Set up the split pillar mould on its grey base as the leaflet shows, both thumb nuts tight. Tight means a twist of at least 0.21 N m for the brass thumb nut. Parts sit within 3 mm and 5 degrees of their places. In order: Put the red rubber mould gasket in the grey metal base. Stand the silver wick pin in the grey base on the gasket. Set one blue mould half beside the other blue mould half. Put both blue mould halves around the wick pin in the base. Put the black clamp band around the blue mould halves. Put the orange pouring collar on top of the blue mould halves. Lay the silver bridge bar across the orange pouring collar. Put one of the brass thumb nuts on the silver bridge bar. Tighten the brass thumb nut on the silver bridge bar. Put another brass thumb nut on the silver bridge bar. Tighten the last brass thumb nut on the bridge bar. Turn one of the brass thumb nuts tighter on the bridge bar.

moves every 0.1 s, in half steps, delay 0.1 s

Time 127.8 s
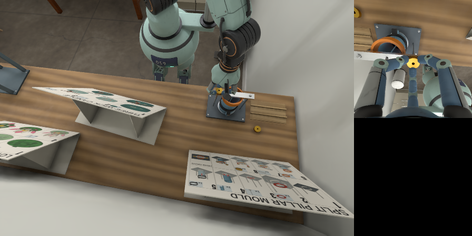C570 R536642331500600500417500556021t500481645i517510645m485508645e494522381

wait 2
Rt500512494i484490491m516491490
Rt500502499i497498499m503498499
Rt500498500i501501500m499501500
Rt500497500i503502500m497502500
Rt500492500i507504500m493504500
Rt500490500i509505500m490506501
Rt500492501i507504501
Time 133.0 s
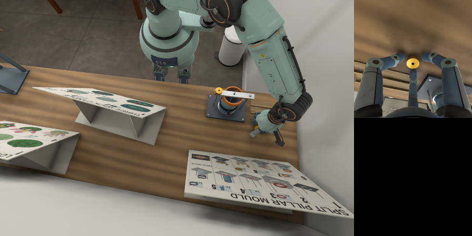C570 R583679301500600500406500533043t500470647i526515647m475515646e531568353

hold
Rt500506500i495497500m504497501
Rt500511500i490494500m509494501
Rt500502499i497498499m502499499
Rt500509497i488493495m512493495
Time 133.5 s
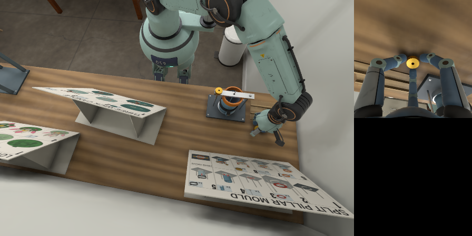C570 R583679301500600499406500533031t500477647i520512647m479512647e531568353

Rt500502499i497498498m504498498
Rt500511497i488493495m513492495
Rt500516493i481489490m519489490
Rt500520490i476486485m524486485
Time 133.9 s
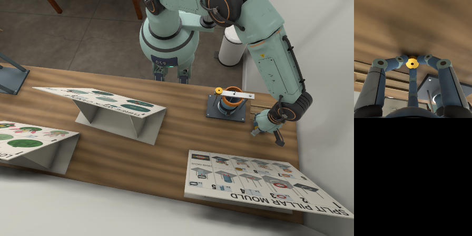C570 R583679301500600499406500533022t500480645i516509645m484509645e531568353

R500498500i478487486
R500482500500496500500m522487486
R501466502500486500500i479488487m521487487
R501456502500460500500i480488487
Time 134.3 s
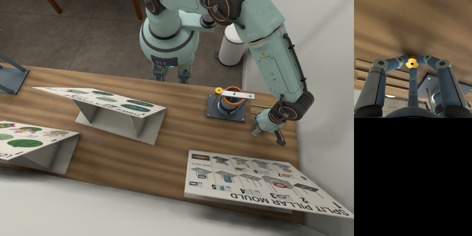C570 R583676301500600499405500531020t500480645i515509644m485509645e531567353

R499454503502434499500
R499456503502418499500
R497464505500414500500
R497466505500412500500
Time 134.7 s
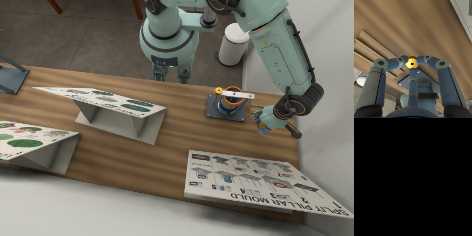C570 R583667302500600500402500481020t500481645i515509644m485509645e529562355

R497466505501410502500t500518491i481488488m520487487
R499466504501410502500
R498466507502410499500
R498468507502410499500
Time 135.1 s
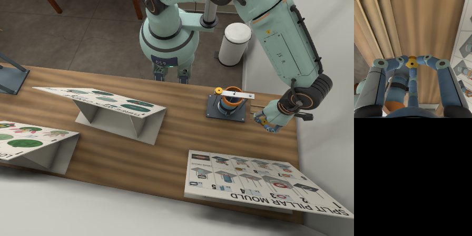C570 R583660303500600499436500424020t500480645i515509644m485509645e527557357

R497468505500410500500
R498466507500410500500
R497468509501410502500
R495468510501410502500m519486488
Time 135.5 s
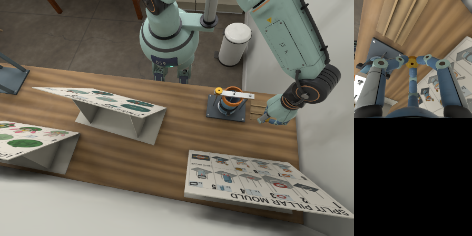C570 R582652305501600500498500400020t500480645i515509644m485509645e525552359

R495468510503412501500
R495468510502412499500
R495468512500410500500
R494470513500410500500
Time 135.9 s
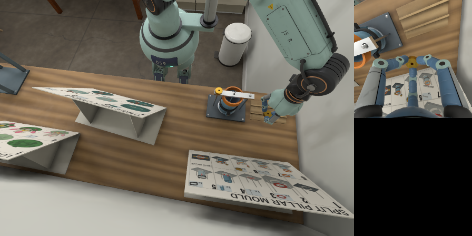C570 R581646307500600500560500420020t500480645i514509644m485509645e523548362

R494470513500410500500
R492472513501410502500
R488474516501410502500i482487489
R489474518500410500500
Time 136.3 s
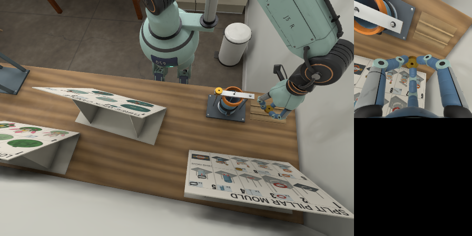C570 R579639310500600500597500476020t500480645i514509644m485509645e521543365

R488474521500410500500
R486476521501410502500
R486480521501412502500m519487488
R484482522502410499500t500518491i482488489m518487488
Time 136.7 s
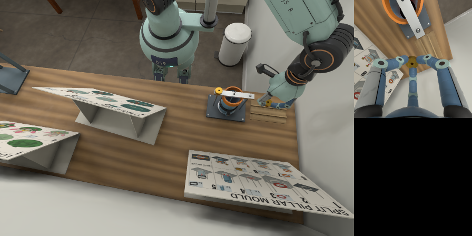C570 R576634314500600500591500542020t500480645i515508645m485509645e517538368

R483482524502410499500
R481486525501410502500i483488489
R481488525501410502500
R481492525500410500500
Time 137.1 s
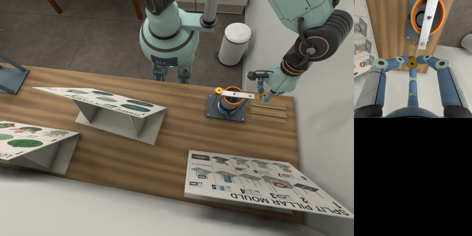C570 R572631320500600500544500590020t500480645i515508645m485509645e513533372

R480494523500410500500
R478504524500414500500
R480518521502422499500
R489528512502452499500
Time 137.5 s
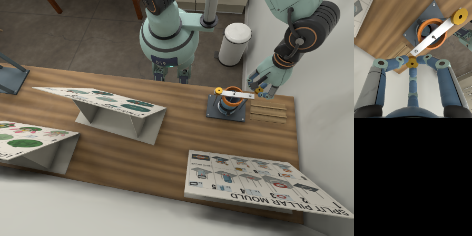C570 R568631325500600500480500598020t500480645i515508645m485509645e509529376

R496534506500480500500
R499524503
R500508500500498500500
hold
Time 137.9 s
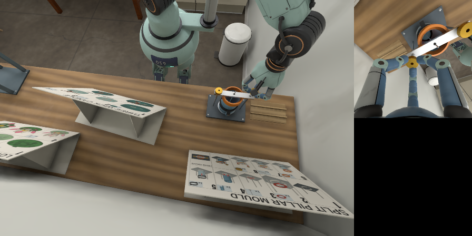C570 R567636326500600500465500594020t500480645i515508645m485509645e510530376

hold
hold
R500504500498486501500
R498508501498472501500
R498514501500472500500m517486488
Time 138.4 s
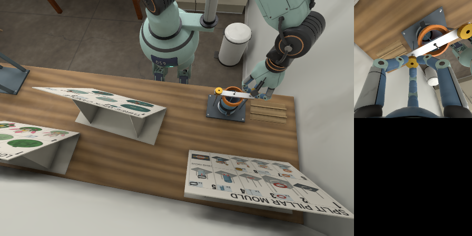C570 R567637326500600500461500592020t500480645i515508645m485509645e510530375

R497518499500476500500
R497518499500486500500
R500514500
R500508500
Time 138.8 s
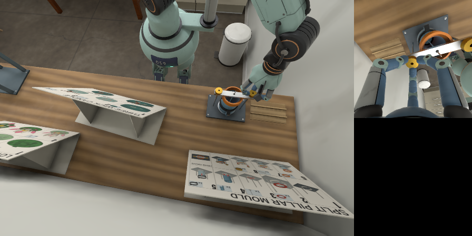C570 R566640326500600500446500584020t500480645i515508645m485509645e511531374

hold
hold
R502500499500544500500t500520489i480485486m520484486
R502498499500590500500t500522488i477484484m523483484
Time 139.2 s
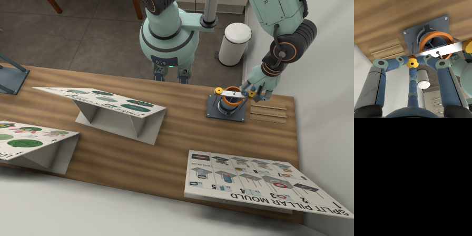C570 R566641326500600500446500584020t500481645i515509645m485509645e511531374

R502498499500606500500i477484483m523482483
R502498499500606500500t500523488i476484483
R502498499500608500500
R502498499500608500500
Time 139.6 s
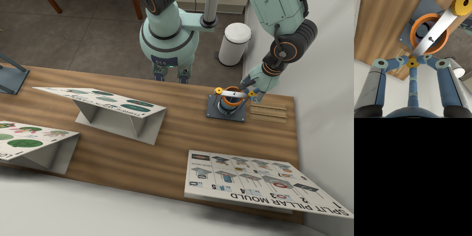C570 R566641326500600500515500599020t500481645i515508645m485509645e511531374

R502498499500608500500
R502498499500606500500
R502498499500608500500
R502498499500608500500
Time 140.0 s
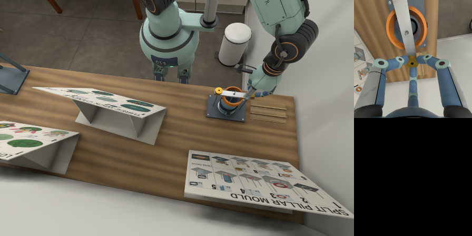C570 R567641326500600500582500557020t500481645i515508645m485509645e511531374

R502498499500608500500t500522488i477485484m521482484
R502498499500608500500
R502498499500608500500
R500498500499608498500
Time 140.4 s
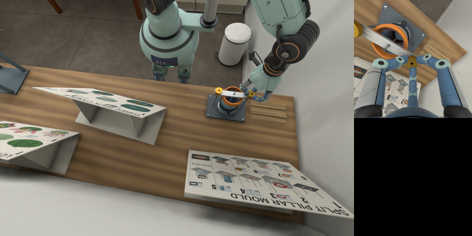C570 R567641326499600500598501480020t500480646i515508645m485508645e512532374

R500498500499608498500
R500498500499608498500
R500498500500608500500i479485485m522483484
R500498500500608500500
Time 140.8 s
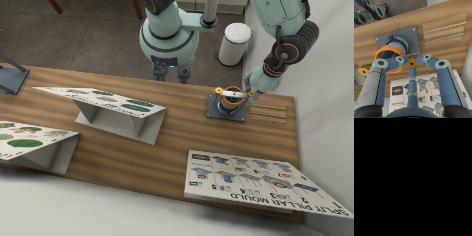C570 R567641325500600500552500415020t500480645i514508645m484508645e512531374

R500498500499608498500
R500498500499608498500
R501498502500610500500
R501498502500608500500
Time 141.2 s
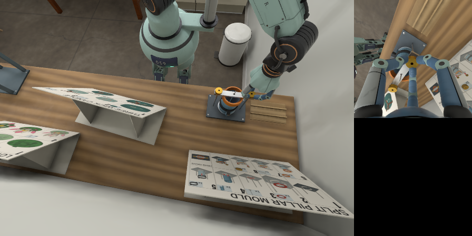C570 R566641325500600500475500403020t500480645i514508645m484508645e511531374

R501498502498606501500
R501498502498608501500
R503498501499608498500
R503498501499608498500
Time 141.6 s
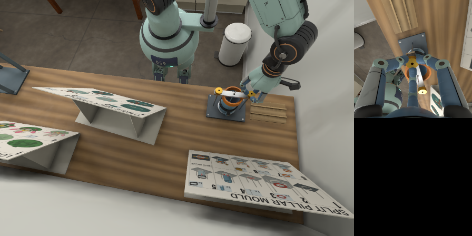C570 R566641325500600500412500452020t500481645i515508645m485509645e511531374

R503498501498608501500
R503498501498600501500
R502498499500562500500
R502498499500524500500
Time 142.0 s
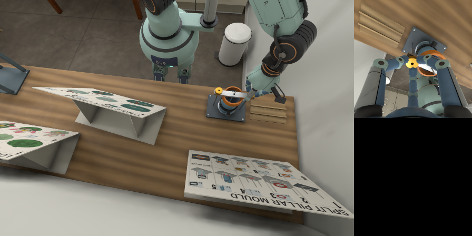C570 R566641326500600500404500528020t500481645i515508645m485509645e511531374

hold
hold
R500500500500500500500
hold
hold
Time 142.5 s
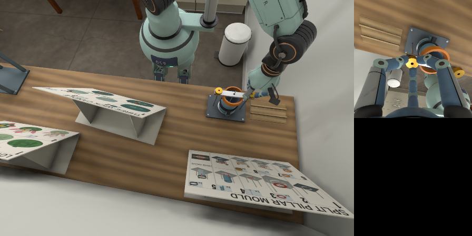C570 R566642326500600500408500539020t500481645i515508645m485509645e511531374

hold
R502498499500496500500t500519490i482486487m519486487
R504498499500494500500t500508497i492494496m508493496
R502498499500494500500t500499500i501500500m499500500
R502498499500488500500t500497500i502501500m498501500
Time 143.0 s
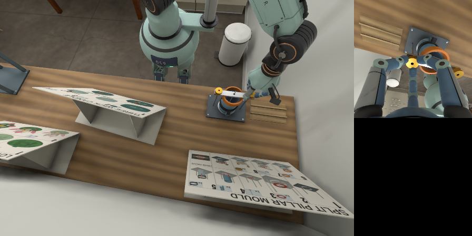C570 R566641326500600500407500536021t500480645i515509646m484509645e511531374

R502500499500452500500t500495500i504501500m496502500
R501500497500414500500t500491500i509504500m492504500
R501500497500396500500t500494501i510505501m492505501
R500500500500392500500t500496501i507504501
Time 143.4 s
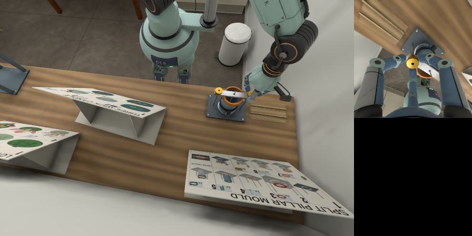C570 R566641325500600500400500493035t500473646i521512646m479512646e511531374

R500500500500390500500i502502501
R502500499500394500500
R502500499500394500500
R502500499502394499500
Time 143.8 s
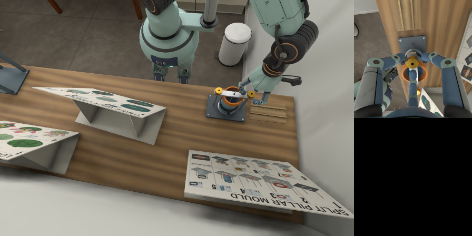C570 R566641325500600500437500423043t500471647i526515647m474515646e511531374

R500500500502392499500
R500500500500394500500
R503500501500394500500
R503500501500392500500
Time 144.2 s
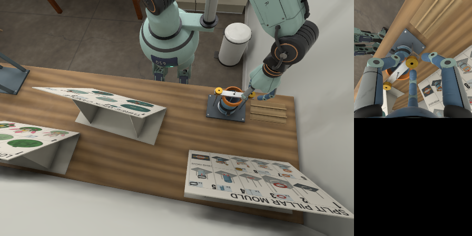C570 R567641325500600500512500401043t500471647i525515647m474515647e511531374

R501500502500392500500
R501500502500394500500
R501500502501392502500
R501500502501394502500
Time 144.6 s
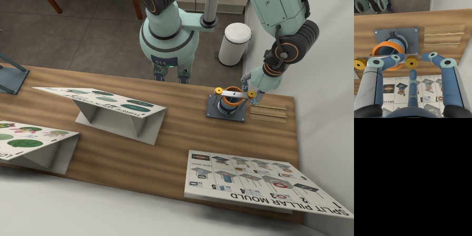C570 R567641326500600500580500440043t500471647i525515647m474515647e511531374

R500500500500392500500
R498500501500392500500
R498500501500392500500
R499500503500392500500
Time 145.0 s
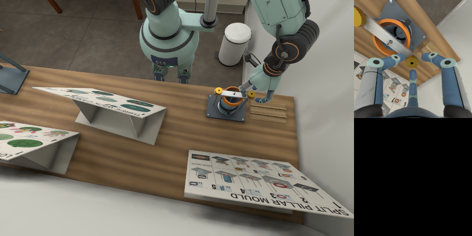C570 R567641326500600500599500517043t500471647i525515647m474515647e512531374

R499500503500394500500
R498500501501392502500
R499500498501394502500
R500500500500392500500
